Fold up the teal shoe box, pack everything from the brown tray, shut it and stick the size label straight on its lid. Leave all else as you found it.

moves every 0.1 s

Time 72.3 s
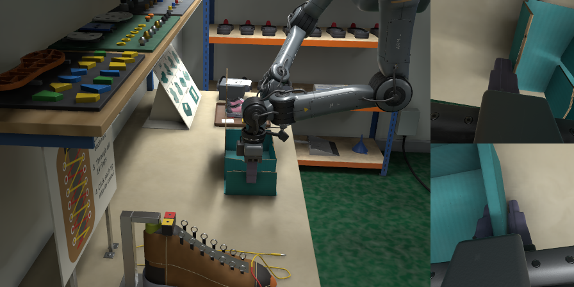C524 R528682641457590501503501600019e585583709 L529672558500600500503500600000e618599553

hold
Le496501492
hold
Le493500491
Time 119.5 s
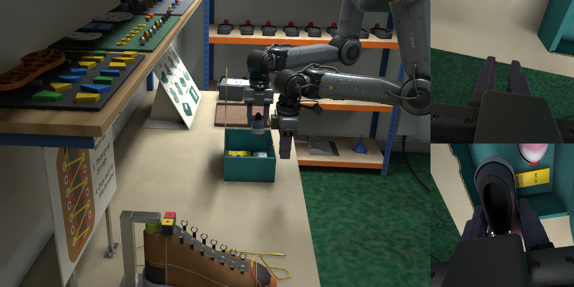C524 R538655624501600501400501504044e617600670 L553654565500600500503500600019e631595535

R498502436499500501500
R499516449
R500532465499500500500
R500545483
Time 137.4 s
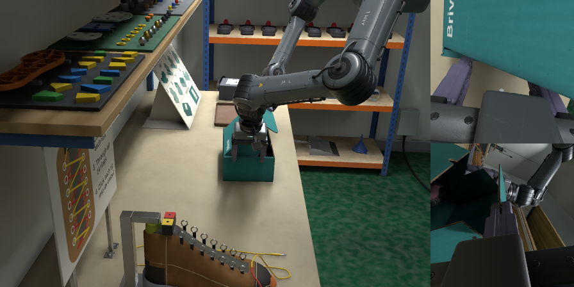C524 R547644633497499400555417499002e589573727 L528666583501594535600501496075e575578507

hold
hold
hold
hold
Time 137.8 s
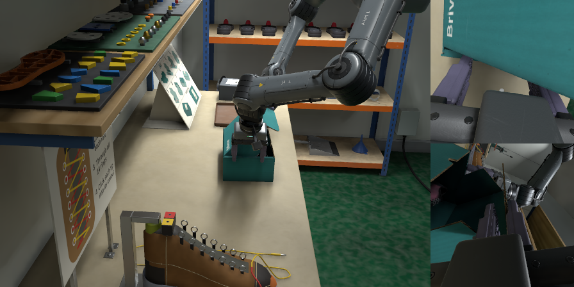C524 R547644633497499400555417499016e589573727 L528666583501594535600501496075e575578507

R500501500
R500501501
R501501516
R502502535500501501500
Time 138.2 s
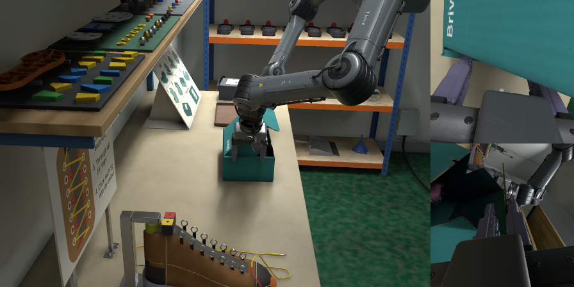C524 R548644637497500400555417499016e589572728 L528666583501594535600501496075e575578507

R502502533
hold
hold
R501500500 L502506499
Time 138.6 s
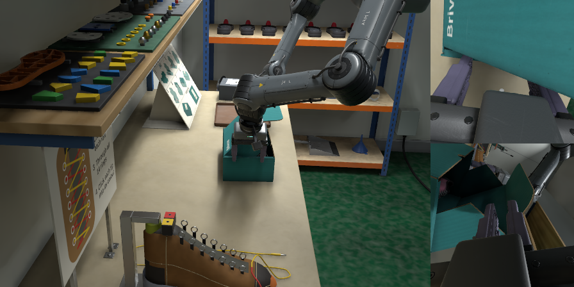C524 R548644643496500400556417498016e591571731 L528666583501594535600501496075e575578507

R500499501500500499540
R497492501501504484540
R494483502503510465540
R493479505503514455540
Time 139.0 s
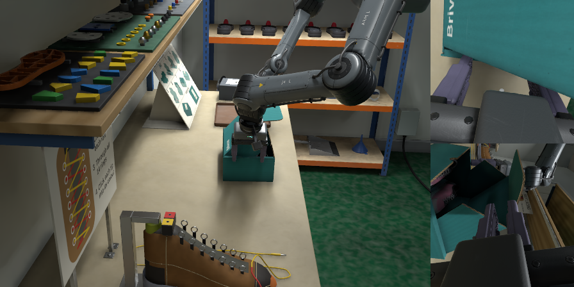C524 R546639644487505401523403492018e595568736 L528666583501594535600501496075e576578507

R492478505503515454540
R492478504503514454540e517479522
R492479504503514454530e512477519
R493479504503514454500e510479516
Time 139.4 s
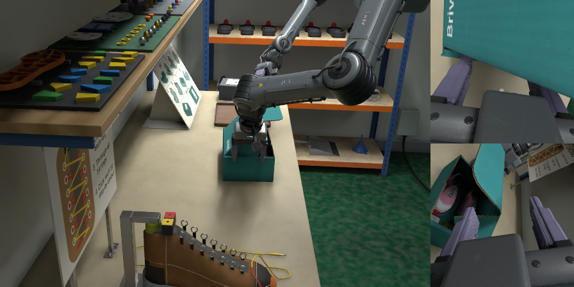C524 R543631645476521405461409490069e604559746 L528666583501594535600501496075e576578507

R495479503503514454500e506480514
R495480499504515455500e499482510
R495482492507515458500
R495487476513513469500
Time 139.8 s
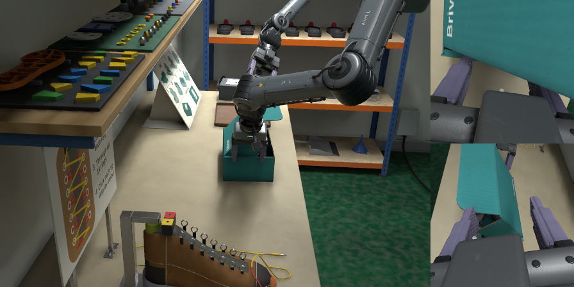C524 R540622644477544413411455501070e604552750 L528666583501594535600501496075e575578507

R495494460519510481500
R495497453522508488500
R495498453522506491500
R496503460517505494500
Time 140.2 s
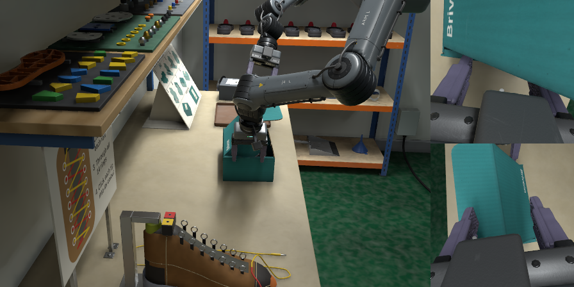C524 R537620622480575437403476503070e584558738 L528666583501594535600501496075e575578507

R498511467511504496500
R503519480506502498500
R505524492e497509489
R508528500
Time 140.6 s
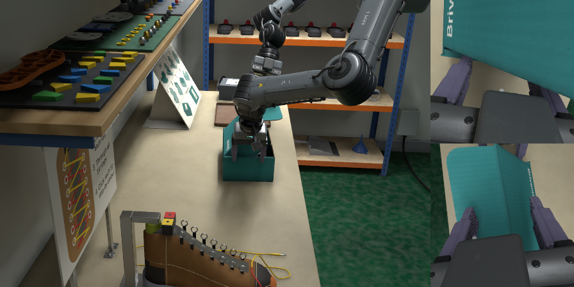C524 R538629615480580443402479504070e575564726 L528666583501594535600501496075e575578507

R508529501
R505529501
R501529501
R494527501
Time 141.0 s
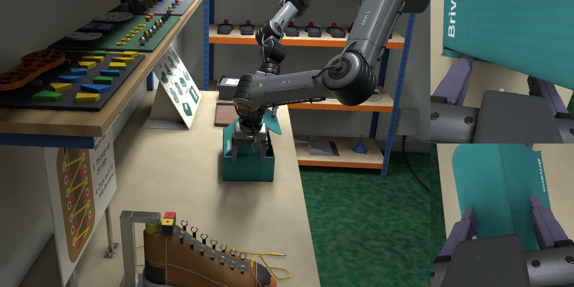C524 R540642615481580443402479504070e579568725 L528666583501594535600501496075e575578507

R489525501
R486521501
R488518501501500500500
R493511501
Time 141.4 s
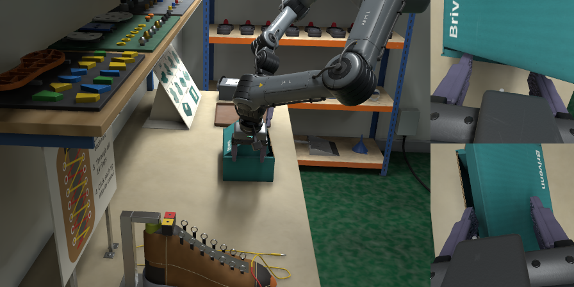C524 R535650615482580443402480503070e578571721 L528666583501594535600501496075e575578507

hold
R499500501
hold
R499500501
R500504501
R501510501
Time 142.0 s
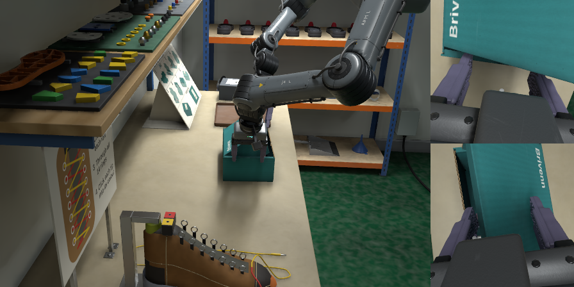C524 R535651615481580443402480503070e578572720 L528666583501594535600501496075e575578507

R505513500
R510513500
R517515500
R522516500
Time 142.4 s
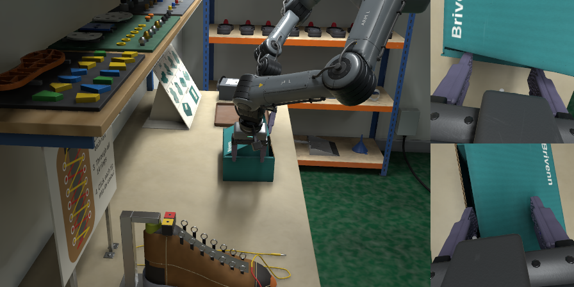C524 R538657615480580443403478504071e581574720 L528666583501594535600501496075e576578507

R520517500e507505499
R511520500e503505496
R506518500e502505494
R504515500
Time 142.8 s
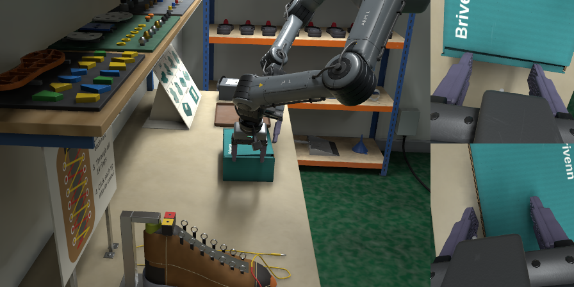C524 R543664615480580443402478504070e583577719 L528666583501594535600501496075e575578507

R502509500
hold
hold
R503482503 L502485499499499500460
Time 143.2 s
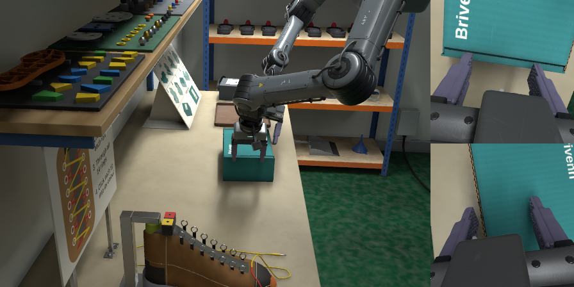C524 R543665615479580443403477504070e584577718 L528666584501594535600501496075e575578507

R503460510501500499500 L502464499499499501460
R500457534503502502500 L498452499501499504460
R502468560506504504500e520468547 L496451496502499506500
R506477574507506506500e530462551 L497452496504499507460
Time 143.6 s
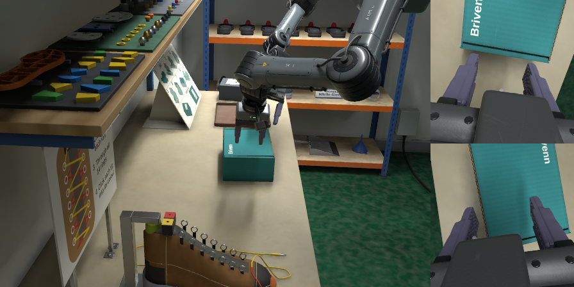C524 R544649630475582448404474506070e588567733 L528647582495593535600506497053e576572500

R506482579508506507500 L496451496504498508460
R505483580508506507500 L496451495504498509461
R505484580507506507500 L496455495503499509500
R506484580507505508500 L498472497502499505500
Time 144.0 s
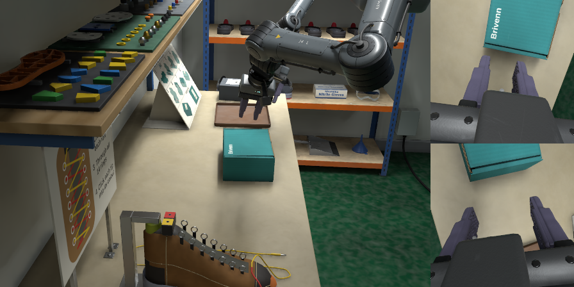C524 R547642665462584461408463511070e607549752 L526626580482590540598519500025e579563490

R505483580508505508500
R505483580508506507500
R505484580508506507500
R505484579508506507500
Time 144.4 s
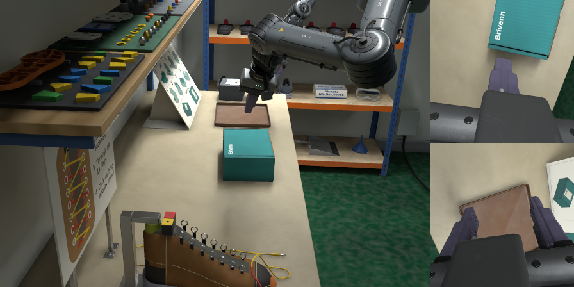C524 R549634701450583475413452513070e625527760 L526624580481589541598520501000e579562489

R505484580508506508500
R505484580507506508500
R506484580507506507500e522471497 L500500500
R506484580508506507500e521477496
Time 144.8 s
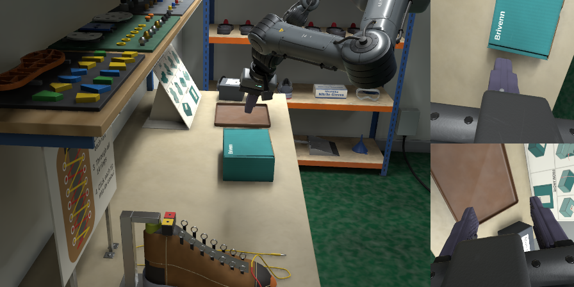C524 R552627736440579489420441514070e636511760 L526624580481589541598520501000e579562489

R505483580508506508500e515482496
R506483580508506508500
R506483579508506507500
R506483579508506507500
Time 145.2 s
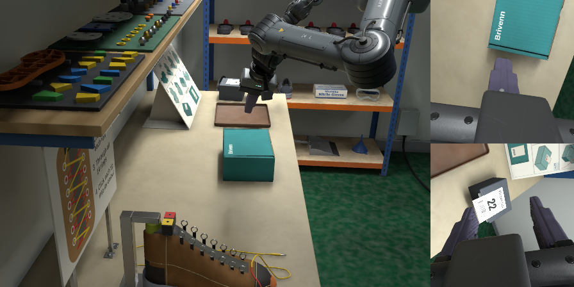C524 R555619772431572504429431513070e641505758 L526624580481589541598520501000e579562489

R506484574507506507500
R504491545505503504500
R501497513
R499501499
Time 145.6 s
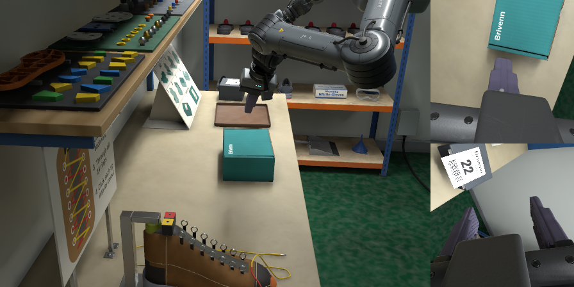C524 R557615792427567512434426511070e641505758 L526624580481589541598520501000e579562489

R499500499500501500500
R500500500
R500501500
R500504500e501505500 L500504500e500502499
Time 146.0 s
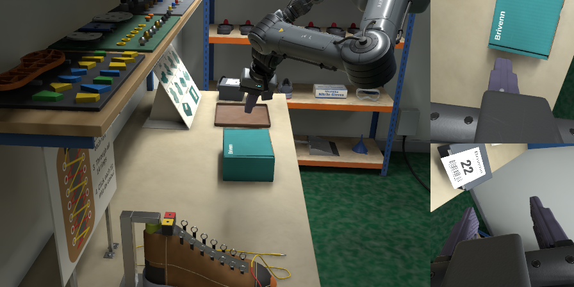C524 R557615792427567513434426512070e641505758 L526624580481589541598520501000e579562489

R500510500e502511500 L500510500e500509499
R500518500e501518500 L500517500e500517500
R500523499e499522501 L500523500e501521500
R500525500e497524501 L500525500e502522500
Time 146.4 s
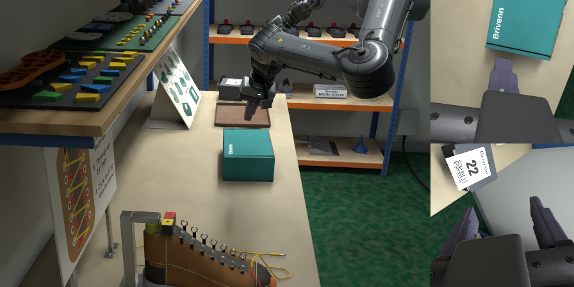C524 R556622792427567513434426511070e641512758 L526631580481589541598520501000e579569489

R500523500e498522501 L500523500e501521500
R500521500e499521500 L500521500e501520500
R500518500e500519500 L499519500e500519500
R500518500e500519500 L500518500e500519500
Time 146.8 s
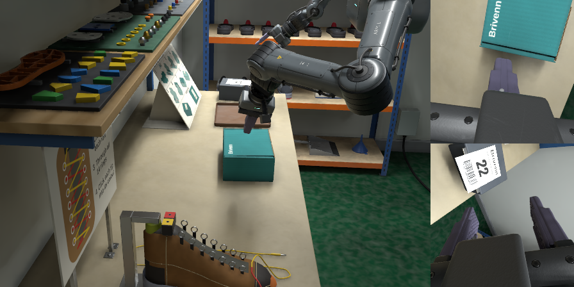C524 R557632792427567513434426512070e641522759 L526641580481589541598520501000e579578490

R500518500e501519500 L500518500e500519499
R500519500e500520500 L500519500e500519499
R500519500e500519500 L500519500e500519499
R500519500e500520500 L500519500e500519500
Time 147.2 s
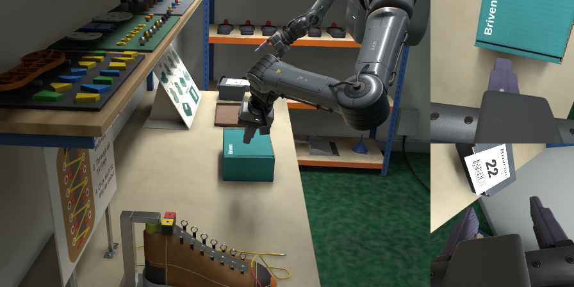C524 R557640792427567513434426512070e641530759 L526649580481589541598520501000e579586490

R500518500e501518500 L500518500e500519500
R500513500e502515499 L500513500e499517499
R500506500e503508499 L500506500e498510499
hold
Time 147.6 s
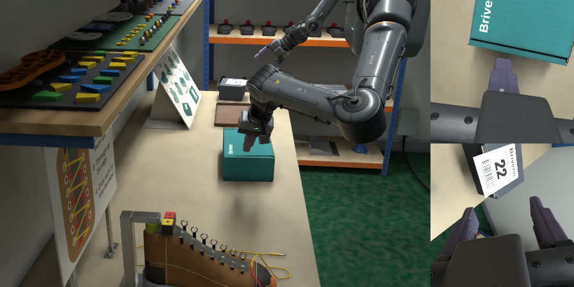C524 R557646792427567513434426512070e642536758 L526655580481589541598520501000e579593489

hold
hold
hold
R497515498502500511460
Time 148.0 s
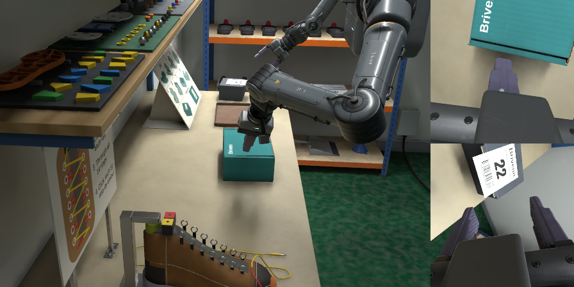C524 R557646792427567513434426512070e642536758 L526655580481589541598520501000e578593489

R495529496504500522500
R496534492504500526500
R496531493504500526500
R493526493504499523500
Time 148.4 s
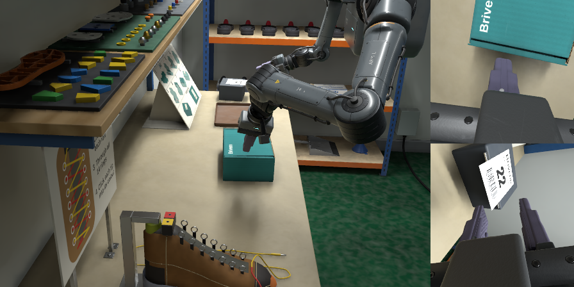C524 R554659791408537516464407506037e628563759 L526655580481589541598520501000e578593489

R491522493503499519500e485575475
R489519495503500516500e496570469
R484514499502501510500e497549474
R476507502
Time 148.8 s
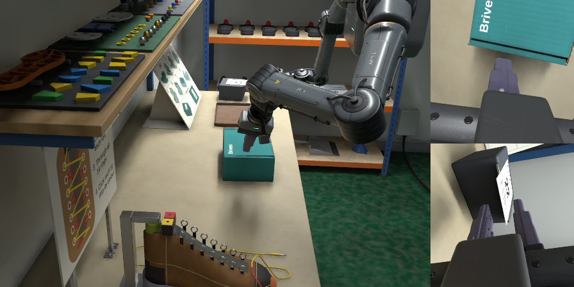C524 R549667788402515516485401502030e623591748 L526655580481589541598520501000e578593489

R480501505
hold
hold
hold
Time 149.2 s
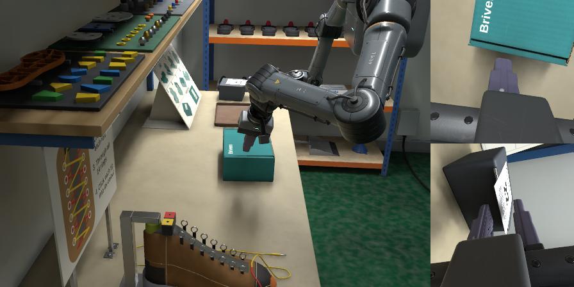C524 R544668789402514516486401502030e621593747 L526655580481589541598520501000e578593489

R500500500500500500470
hold
hold
R500501500
